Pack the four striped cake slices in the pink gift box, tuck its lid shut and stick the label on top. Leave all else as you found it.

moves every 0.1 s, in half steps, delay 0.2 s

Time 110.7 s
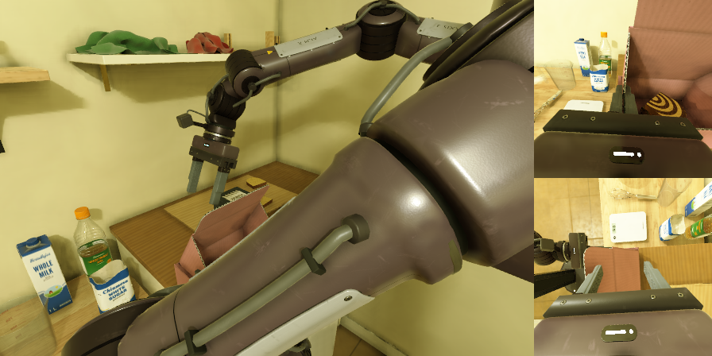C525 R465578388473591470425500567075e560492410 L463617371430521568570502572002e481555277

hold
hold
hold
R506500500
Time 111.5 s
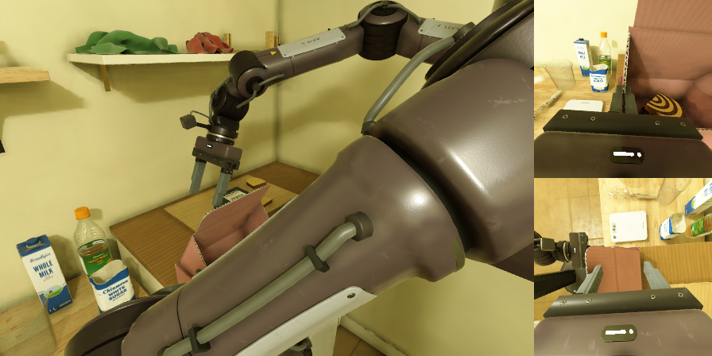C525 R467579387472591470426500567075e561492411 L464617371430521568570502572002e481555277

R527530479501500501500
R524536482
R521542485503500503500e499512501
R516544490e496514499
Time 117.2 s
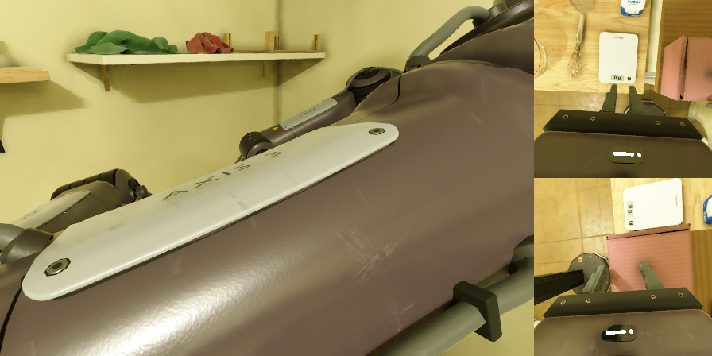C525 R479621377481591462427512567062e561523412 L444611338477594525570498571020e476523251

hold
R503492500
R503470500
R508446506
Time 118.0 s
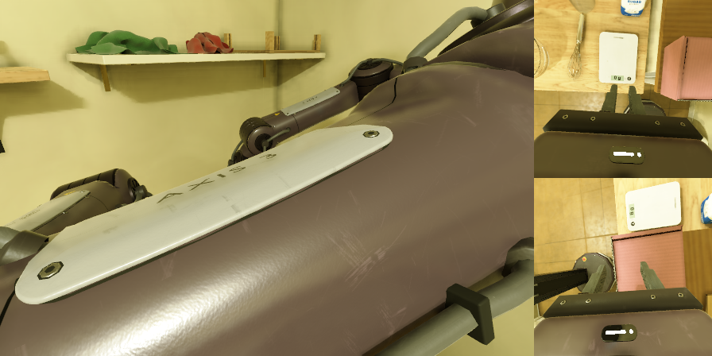C525 R481611379481590462427513567062e563519415 L444611338477594525570498571020e476523251

R567466569e557472550
R565480570e557480542
R561492563
R546498545
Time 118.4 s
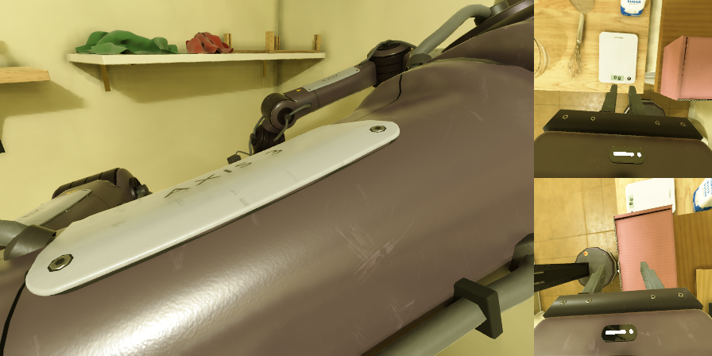C525 R494601393481590462427513567062e575510427 L444611339477594525570498571020e476523251

R524500519
hold
R501498499
hold
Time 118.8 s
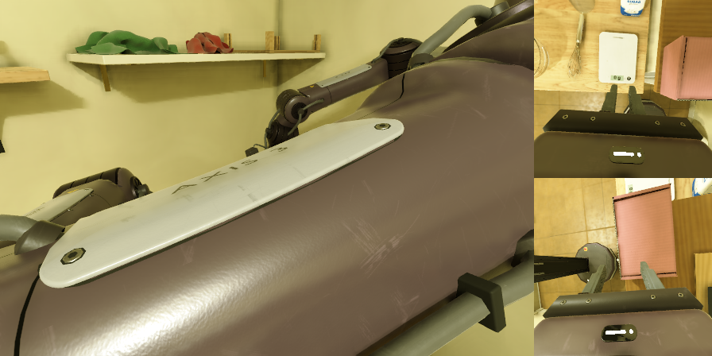C525 R501601401481590461427514567062e585508433 L444611339477594525570498571020e476523251

hold
hold
R506498503 L501496504
hold
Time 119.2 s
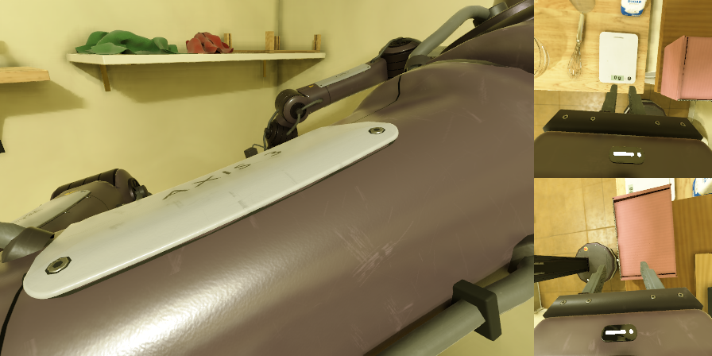C525 R501601401482590461427514567062e584508433 L444611338477594525570498571020e476523251

hold
hold
R502504523510498510470
R505508548521496522500
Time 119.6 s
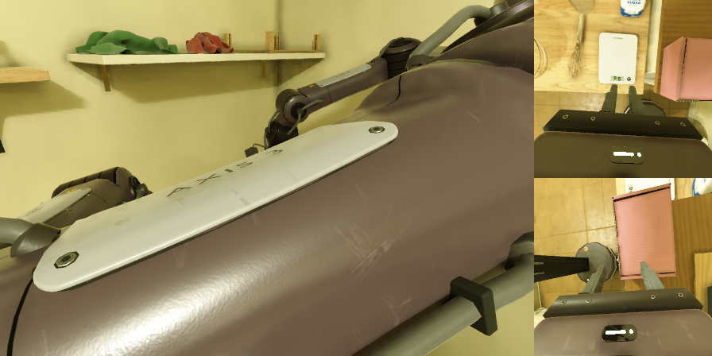C525 R501600401482590461427514567062e585508433 L444611339477594525570498571020e475523251

R506508558525496526500
R506508558525496526500
R505508557525496526500 L503498500
R503508555525496526500
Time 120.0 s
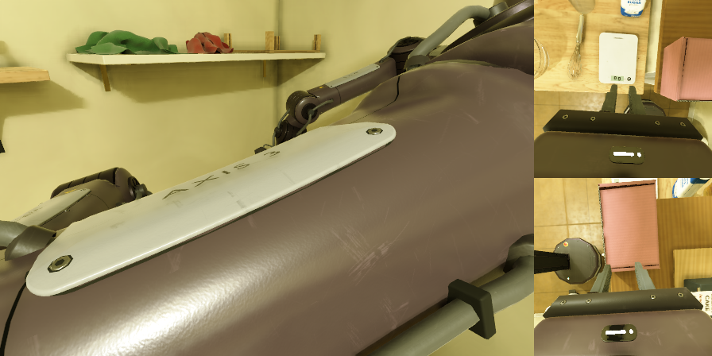C525 R501602411469592474425493565035e591508436 L444611339477594525570498571020e475523251

R502508557525496526500e535502510
R503508555524496524500
R503504555522496526500
R506506555524498527500
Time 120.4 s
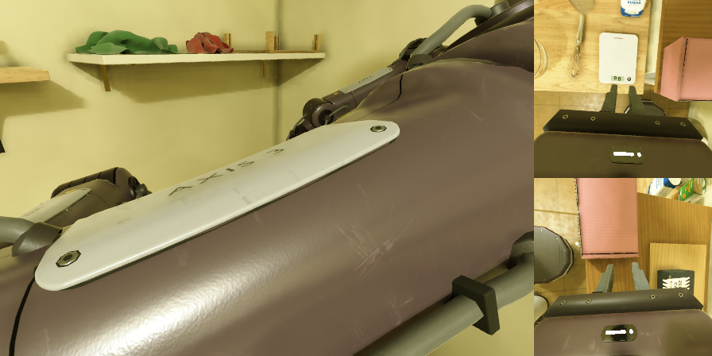C525 R501604424452587490426466559032e600508439 L444611339477594525570498571020e475523251

R506506555525498526500
R506506555525496526500
R505504554525496526500
R505504554525496526500
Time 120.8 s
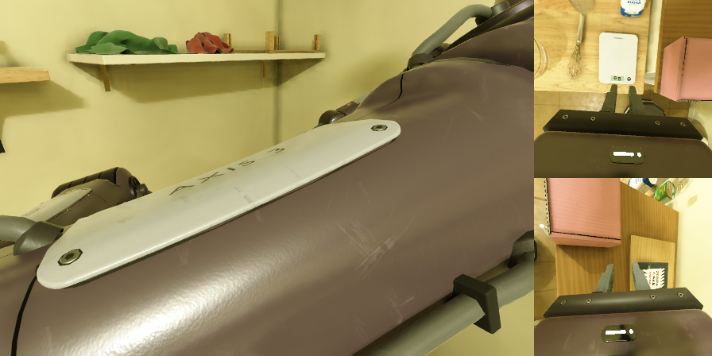C525 R502606436436577504434443549032e609511441 L444611339477594525570498571020e475523251

R505502554525496526500e527536499
R505502554525496526500
R505504554524496527500
R505504554524496527500
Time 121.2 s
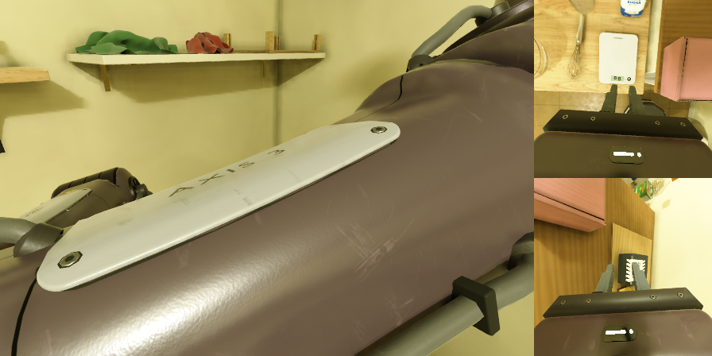C525 R502607448423562515445423534032e616517441 L444611339477594525570498571020e475523251

R505510554525496526500
R501518550524496524500e492560486
R495536541519498520500
R491554531514500514500
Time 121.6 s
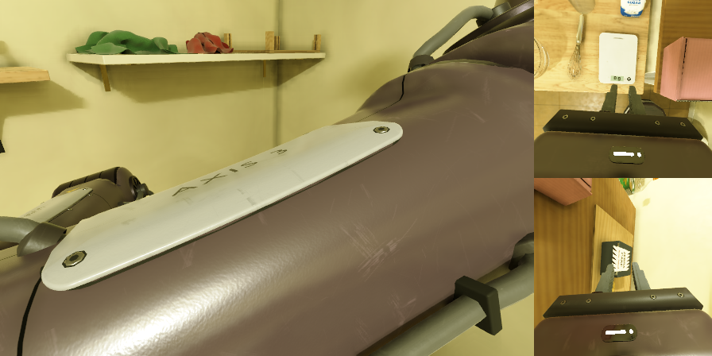C525 R503609460412542522460410516032e618525440 L444611339477594525570498571020e475523251

R484564515
R483566505
R489540500
hold
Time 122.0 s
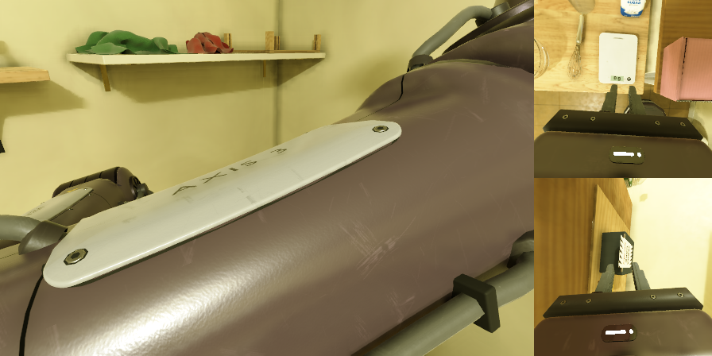C525 R500622466409533524468406508032e612539435 L444611339477594525570498571020e475523251

R504498499500500500500
L504498499
hold
hold
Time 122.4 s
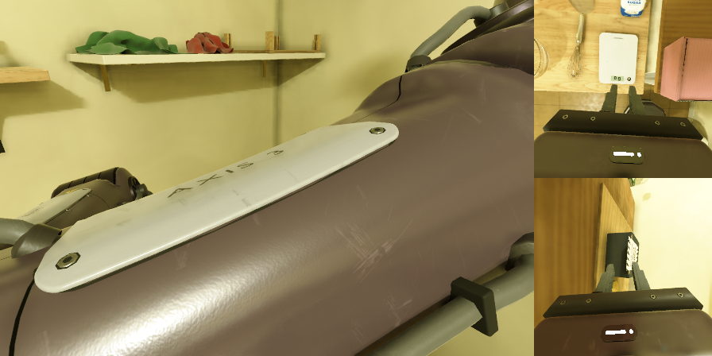C525 R499625466409533524468406508032e608544432 L444611339477594525570498571020e475523251

hold
R499498499
R499498499
hold
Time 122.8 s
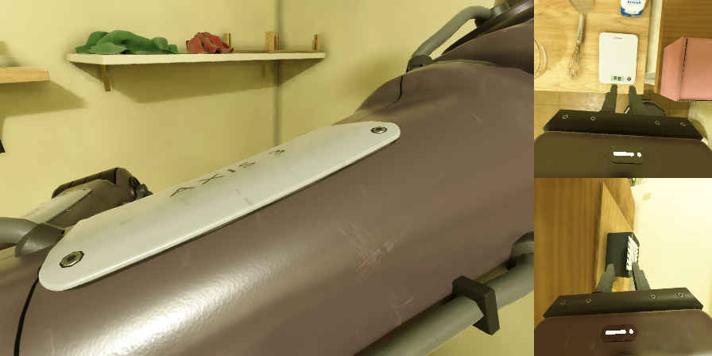C525 R499625466409533524468406508032e608544432 L444611339477594525570498571020e475523251

hold
R484500501
R466504505501498501500
R459504506501496501500
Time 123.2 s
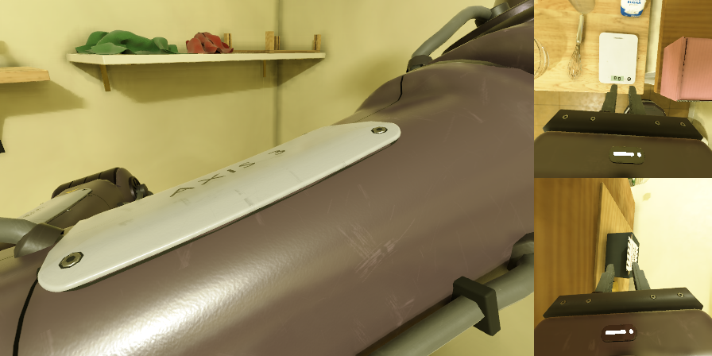C525 R498625466409533524468406508032e608544432 L444611339477594525570498571020e475523251

R463504508500496500500
R474502505
R487498501
R497496500
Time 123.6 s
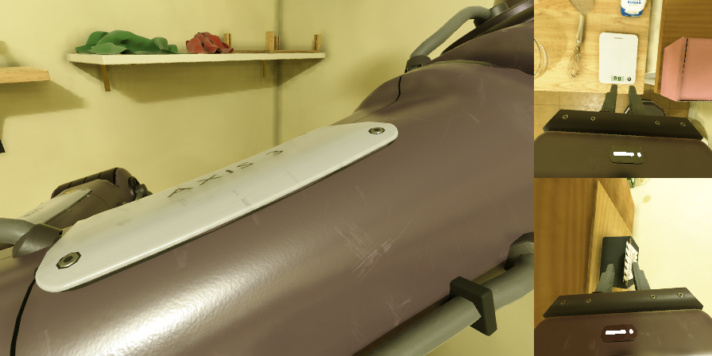C525 R489627468408532522468405507032e600549427 L444611339477594525570498571020e475523251

hold
R503496500
R503496500500500500468
hold
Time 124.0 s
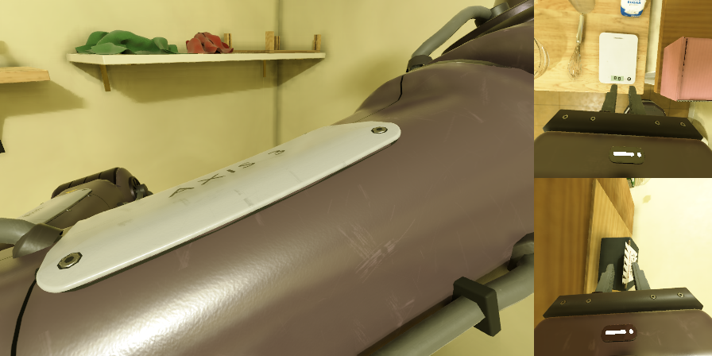C525 R488627468408533522468405507032e598549426 L444611339477594525570498571020e475523251

hold
hold
hold
hold
hold
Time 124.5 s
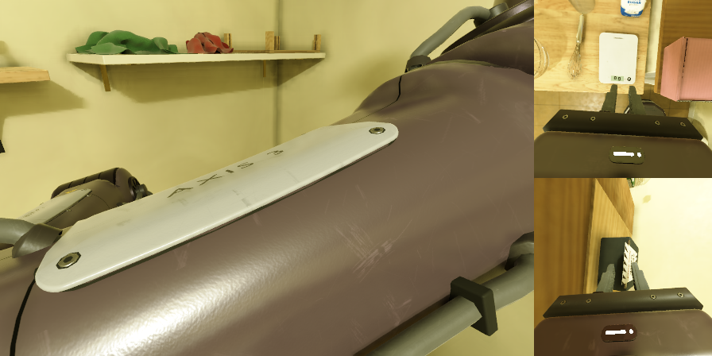C525 R487627468408533522468405507022e598549426 L444611339477594525570498571020e475523251

hold
hold
hold
hold
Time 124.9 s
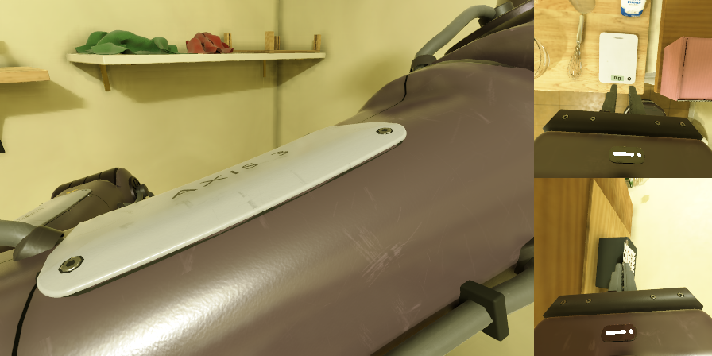C525 R487626468408531522469405507002e598549426 L444611339477594525570498571020e475523251

R503494500
R501480501
R499466504
R497460503e503466520
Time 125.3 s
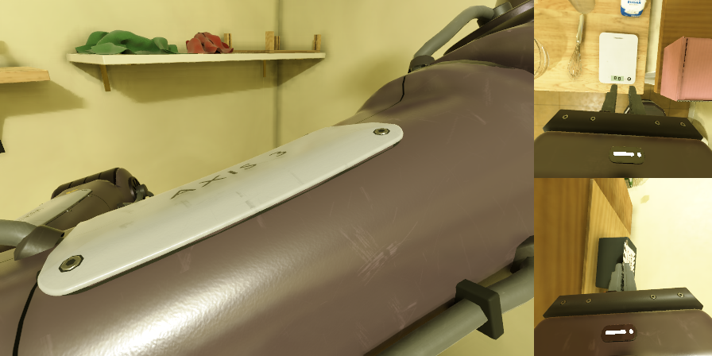C525 R487625468408532522469405507002e598549427 L444611339477594525570498571020e475523251

R496446504e505460523
R497442497e511460523
R499450473e518464519
R502460445e518470516
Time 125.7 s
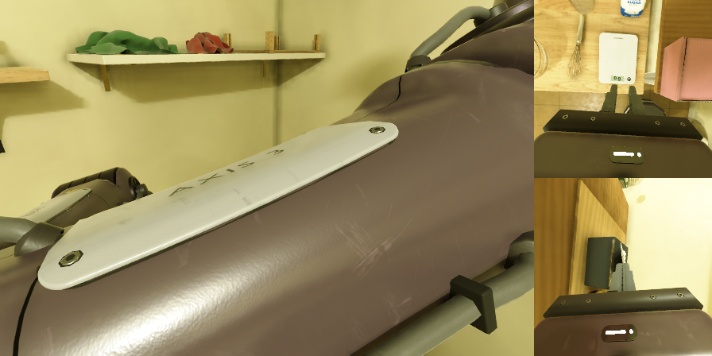C525 R486617469408532522468405507000e601541432 L444611339477594525570498571020e475523251

R503476419500498500500e513482510
R504490404e507494504 L506496506500500500480
R507498398e500502500 L519486540494498494500
R507498398499498501500 L533478577490498490500
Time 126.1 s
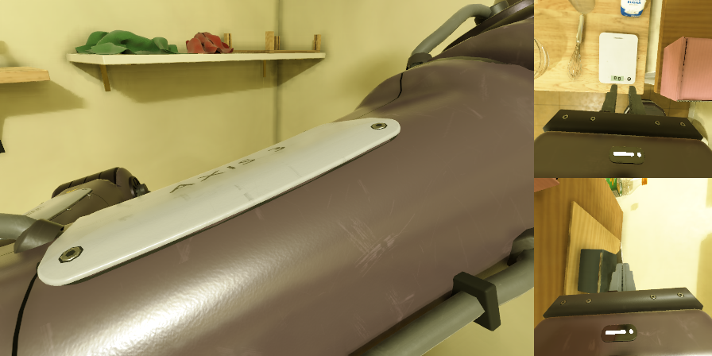C525 R486608459408533522468406507000e605534436 L444611339477594525570498571020e475523251

R506502400 L541478597487498490500
R506502403500498500500 L544484600486498488500e472520630
R507498398 L546488600489498489500e479500631
R507498395501498501500 L544494597489498491500e487476633
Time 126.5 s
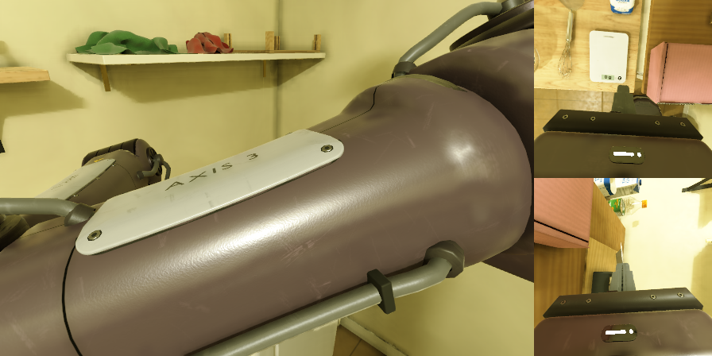C525 R487608436408533521468406507000e606535436 L449608352482596519569498572000e471528267

R507498395 L544496594489498491500e498466636
R507498395500498500500 L544496594490496490500e511460635
R507498398 L542498595490496490500e526462636
R506502403499498501500 L541498597490498490500e543470636
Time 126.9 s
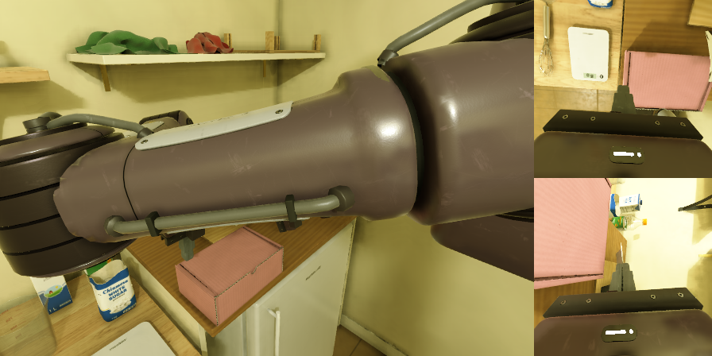C525 R488608414408533520468405506000e603539434 L459607375490599510568499573000e468525295

R504514418 L544498597490500490500e563472640
R505526436 L540498590492498491500e577476634
R505518465 L525496554496498496500e557488584
L510496516
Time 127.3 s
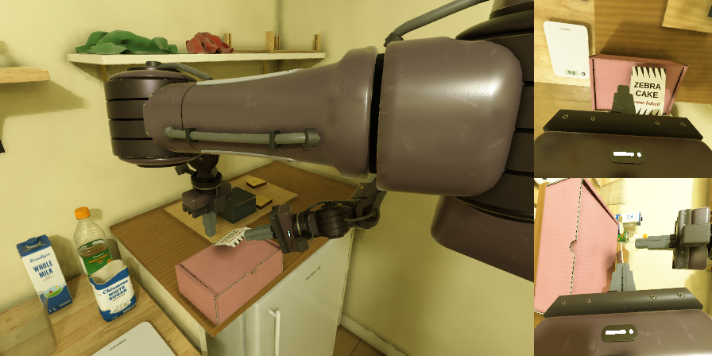C525 R488610393407533518468405507000e596545428 L468607396498600502566500575000e476517324

L501498496
hold
hold
hold
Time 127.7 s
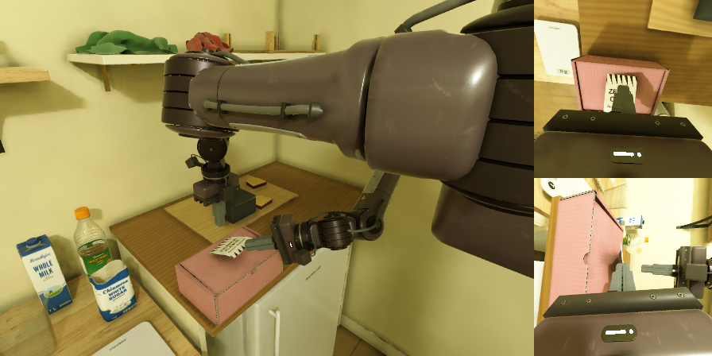C525 R489612389407532518468405507000e594548426 L471607404500600500566500575000e483515334

L503500497
L500500494
hold
hold
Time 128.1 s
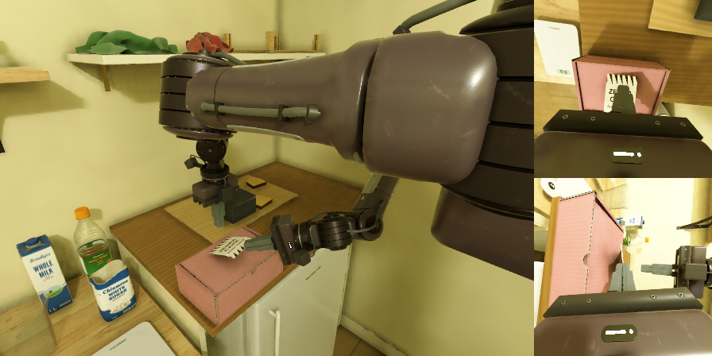C525 R489612389407532518468405507000e594548426 L470607403500600500566500575000e483515334

hold
hold
R501512499503500506500e503520489
R501526499504500513500e508542473 L504502496
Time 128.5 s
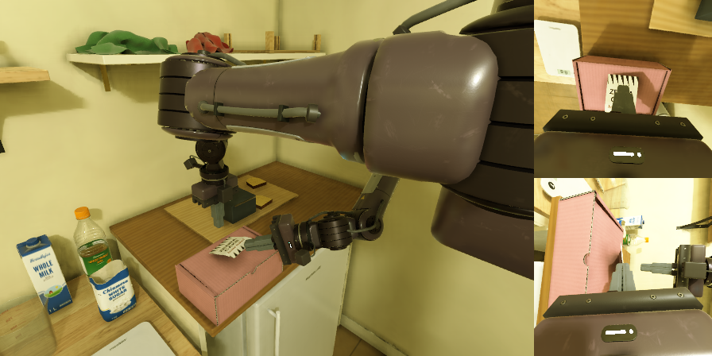C525 R489612389407532518468405507000e594548426 L470607403500600500566500575000e483515333

R503532497504498516500e503546466 L509524492
R503528497504500516500e496536467 L511548489
R501522496501500510500 L511558489
R500514497 L510556490
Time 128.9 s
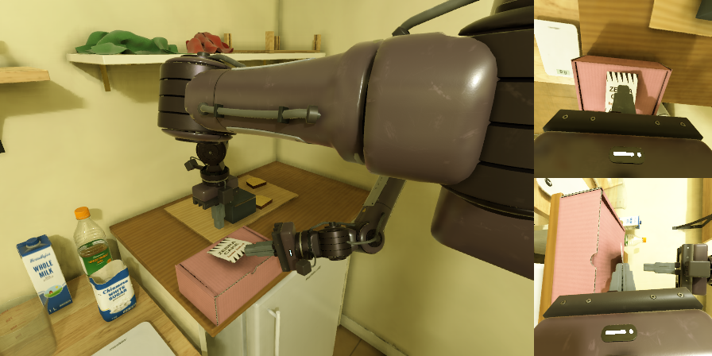C525 R489617389405525519476403504000e595555421 L471609403500600500566500575000e483516333

R501508499 L509546492
L506534494
L503522497
L501514496
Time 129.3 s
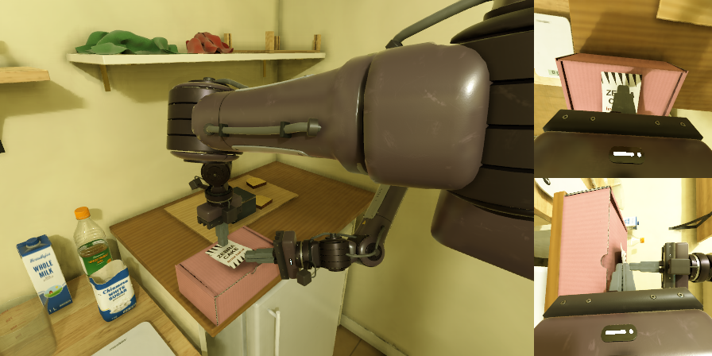C525 R489621389404521519480402504000e595558418 L472622401500600500566500575000e484523333

L501508496
hold
L501508496
hold
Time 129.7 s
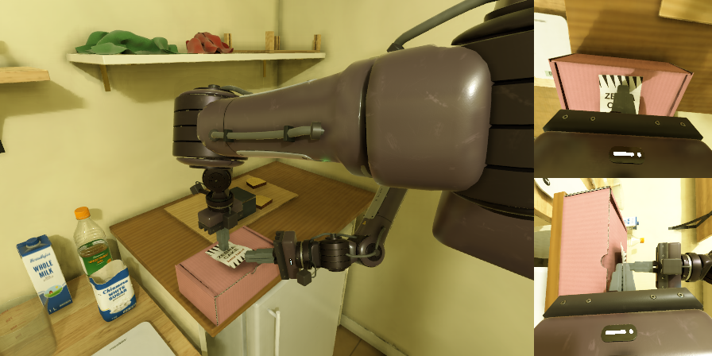C525 R489621389404520519480402504000e595558418 L473624401500600501566500575000e485525334

hold
R503494497501500499516
R503488497
R503490497
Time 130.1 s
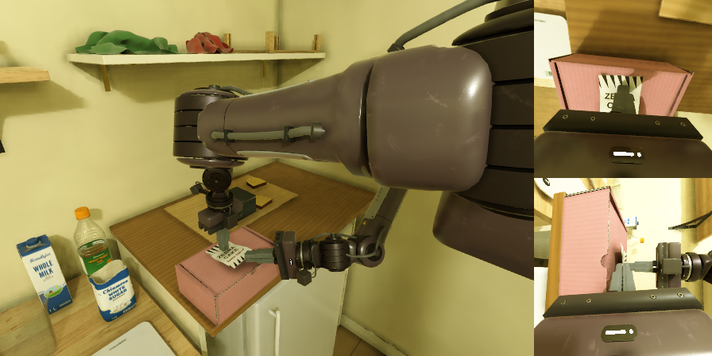C525 R489621389404520519480402504000e595558418 L473624401500600501566500575000e485525334

R509492497
R528494495
R548494489e538508508
R558492488e547510508
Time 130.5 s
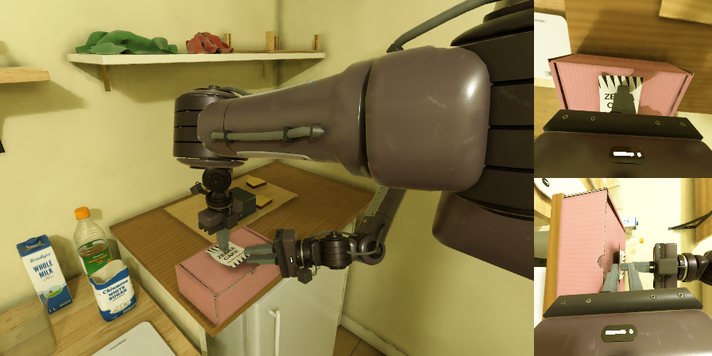C525 R489619389404521519480402504016e595557419 L473624401500600500566500575000e485525334

R560490490e541504511 L501502496
R558484488e547506508 L501486496
R560478487e551504509 L504472493
R560460487e551492515 L524472476
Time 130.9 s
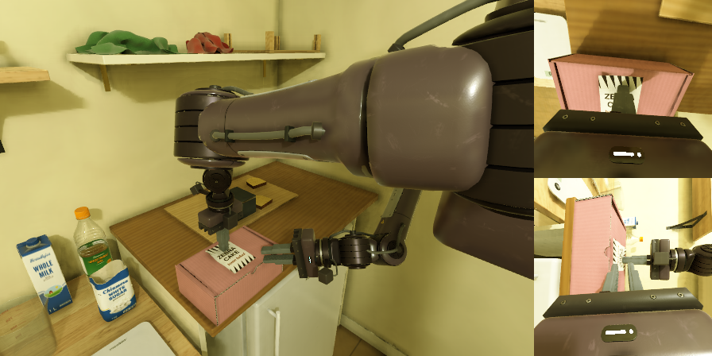C525 R501617387404521519479402504016e604559421 L473624401500600500566500575000e485525334

R555450485e555490514 L544490460
R533464491e538494508 L537508467
R510488493 L520524481
R497498500 L506526492
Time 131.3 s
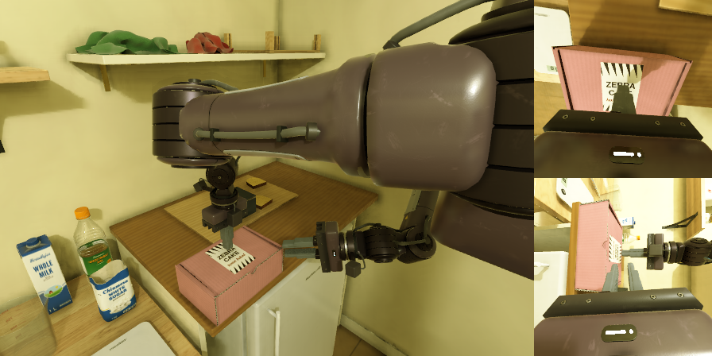C525 R513610384404521519479402504016e616558423 L477621397500600500566500575000e480523328

L500518497
L501506499
L503502497
L504488496
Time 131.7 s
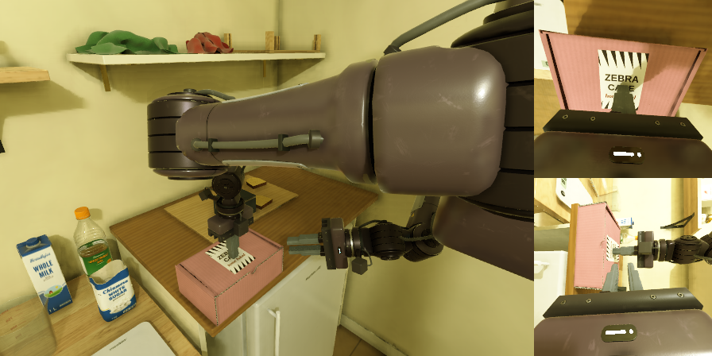C525 R514608384404521519480402504016e618558424 L480625395500600500566500576000e480525327

L509476492e494482500
L524474476
L542486462
L536506465
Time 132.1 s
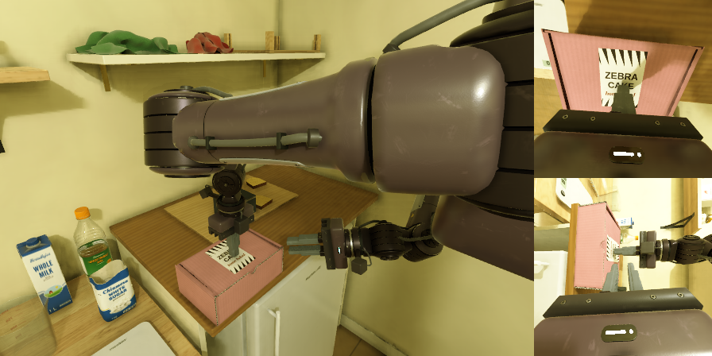C525 R514608384404521519480402504016e618558424 L480623394500600500566500575000e479523326

L522522479
L509524492
L503518497
hold
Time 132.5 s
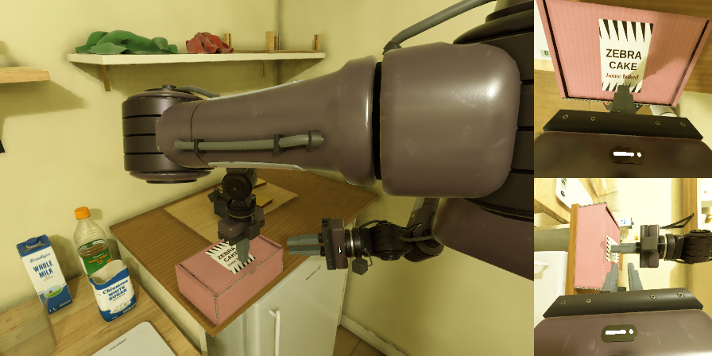C525 R515608384404521519480402504016e618558424 L487623388500600500566500575000e476524321

L501500499500500500530
L501478499
L501452499
L501424499
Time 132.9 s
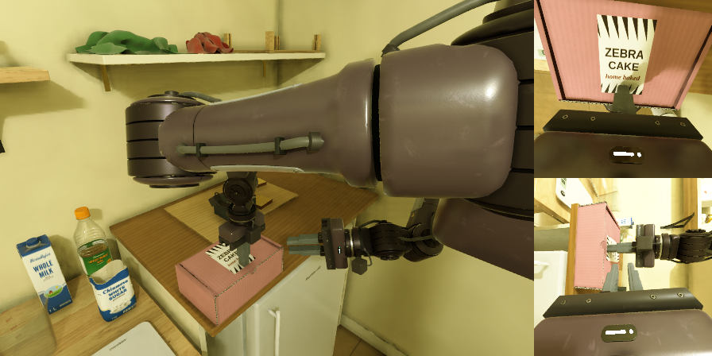C525 R514608384404521519480402504016e618558424 L487625388500600500566500576000e477525322

L503410497e490456496
L503402497e492440497
L503410497e494426503
L500446497e501448504
